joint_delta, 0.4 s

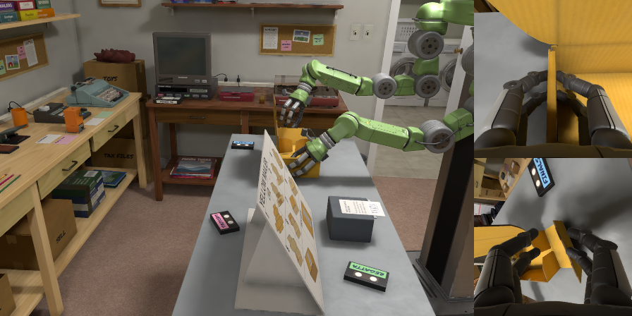R joints 9 -10 84 33 57 -98 150, 639 -165 985, 47 39 -79, -44 -67 -59, 44, tips 19 -30 147, 18 30 147, -18 30 146, -18 -31 146. L joints -6 -12 57 59 14 -65 106, 679 145 912, 74 -3 -67, -12 -99 -8, 3, tips 19 9 144, 18 -10 145, -18 -8 143, -18 11 144. Torso joints 719. Base. Camera 961 1432 1522, -6 -91 -40, -100 6 1

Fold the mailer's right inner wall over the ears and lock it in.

R408522531490460498601499t500500500i500500500m500494499r500500500 L488490489506453536514497t500475484i500540471m500534475r500460472 B500500500
